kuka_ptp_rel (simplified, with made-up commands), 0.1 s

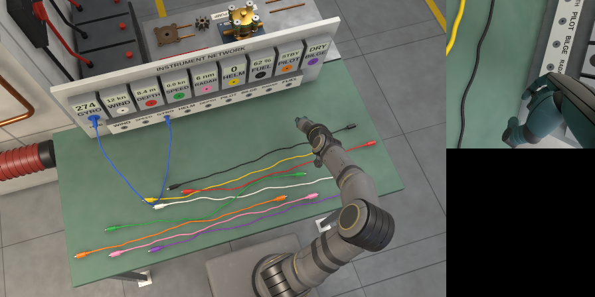R joints 81 34 49 115 -4 -1 -97, 484 -275 73, 30 -63 -72, 81 57 -16, 21, tips 14 16 91, 13 63 92, 6 37 62. Torso joints 579. Base. Camera 71 149 1181, 35 -10 -93, -29 -96 -1

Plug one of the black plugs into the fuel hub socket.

PTP_REL {A1 -1.18, A2 0.68, A3 -2.91, A4 -2.00, A5 0.47, A6 -0.74, A7 0.87}
GRIP(21.5)
